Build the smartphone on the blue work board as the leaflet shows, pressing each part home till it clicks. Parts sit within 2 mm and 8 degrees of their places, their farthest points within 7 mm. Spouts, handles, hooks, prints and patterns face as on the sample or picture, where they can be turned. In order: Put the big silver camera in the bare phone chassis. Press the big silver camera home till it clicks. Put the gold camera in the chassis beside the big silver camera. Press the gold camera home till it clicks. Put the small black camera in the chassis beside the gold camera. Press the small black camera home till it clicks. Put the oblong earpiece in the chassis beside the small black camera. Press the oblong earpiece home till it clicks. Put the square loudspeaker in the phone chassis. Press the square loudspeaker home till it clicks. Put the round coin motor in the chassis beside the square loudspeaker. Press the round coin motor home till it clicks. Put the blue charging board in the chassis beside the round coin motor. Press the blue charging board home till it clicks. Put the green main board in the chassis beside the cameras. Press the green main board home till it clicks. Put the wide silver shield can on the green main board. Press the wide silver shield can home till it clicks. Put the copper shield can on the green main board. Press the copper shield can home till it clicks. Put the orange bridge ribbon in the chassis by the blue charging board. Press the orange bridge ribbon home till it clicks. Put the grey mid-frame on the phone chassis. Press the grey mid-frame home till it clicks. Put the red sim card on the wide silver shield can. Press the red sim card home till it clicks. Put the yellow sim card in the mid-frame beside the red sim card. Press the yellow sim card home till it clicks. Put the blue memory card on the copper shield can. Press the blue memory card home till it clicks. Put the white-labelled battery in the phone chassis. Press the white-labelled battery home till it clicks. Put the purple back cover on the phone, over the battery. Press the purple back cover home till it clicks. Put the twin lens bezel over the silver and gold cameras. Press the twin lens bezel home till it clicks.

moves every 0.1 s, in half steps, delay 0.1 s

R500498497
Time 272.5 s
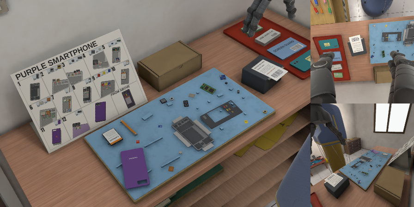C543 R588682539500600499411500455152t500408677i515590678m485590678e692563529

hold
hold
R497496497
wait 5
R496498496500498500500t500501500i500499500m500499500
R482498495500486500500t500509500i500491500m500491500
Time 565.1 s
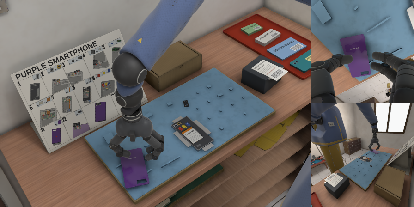C543 R472743451499600499600501494047t500464662i515534660m485533660e545600512

Rt500501497
hold
Rt500499501i500502502m500502502
Rt500489510i500513511m500513511
Rt500473518i500533518m500533518
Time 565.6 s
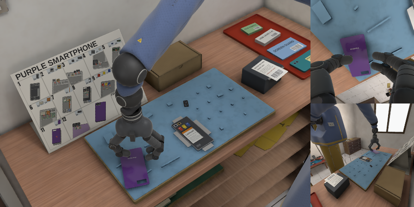C543 R472743451499600499600501494048t500464659i515534660m485535660e545600512

Rt500457517i500547516m500547516
Rt500458508i500540507m500540507
Ri500523500m500523500
Rt500487498i500509499
Rt500495498i500503499m500503499
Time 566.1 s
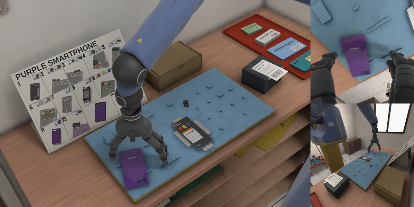C543 R472743451499600499600501494152t500413678i515588679m485588679e545600512

hold
R500498497500498500500t500507500i500492500m500493500
R499498496500494500500t500512500i500488500m500488500
R494498494500492500500t500512500i500489500m500488500
R494498494500490500500t500509499i500490499m500489499
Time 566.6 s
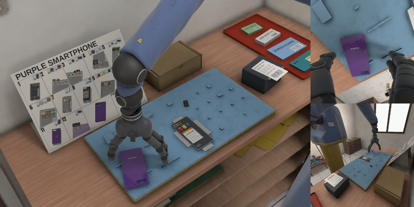C543 R471743451499600499600501497140t500418677i515581679m485580678e544600511

R494496494501490499500t500506500i500489500m500489500
R496496493503490500500t500506500i500489500m500488500
R496498493501492501500t500506500i500488500m500488500
R496498496500492500500t500507500i500489500m500488500
R496498496500490500500t500507500i500496500m500495500
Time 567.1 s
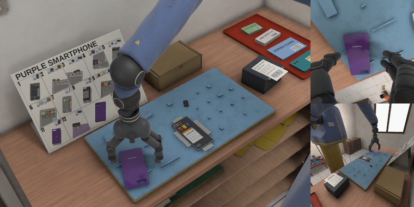C543 R470743450499600499600501506112t500429677i515564678m485563678e543599509

R494498494500490500500t500508500i500495500m500496500
R494498494500492500500t500509500i500496500
R494496494500492500500t500499500i500498500m500497500
R496496496500490500500t500509500i500490500m500489500
R497498494500490500500t500503500i500499500m500499500
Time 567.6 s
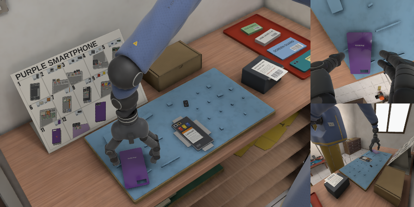C543 R468743449500600499599500515098t500437677i515558678m485557678e542598507

R496498493500490500500t500502500i500499500m500499500
R494498494500490500500t500500499i500503500m500505500
R494498494501490501500m500503500
R494498494503492500500
R497496494501494499500
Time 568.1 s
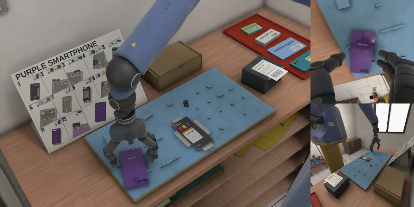C543 R467743448499600499597501525091t500442676i515556678m485556678e540597505

R500496497500496500500
R501498499
hold
hold
R500512497500500497500
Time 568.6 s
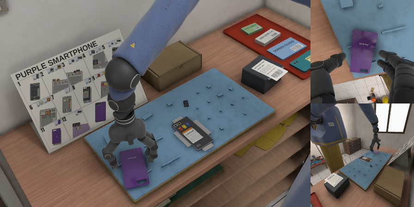C543 R467743448500600499596500527091t500442676i515556678m485556678e540597505

R500524497
R499524499500500497500
R499518499
R500512497
R503506497
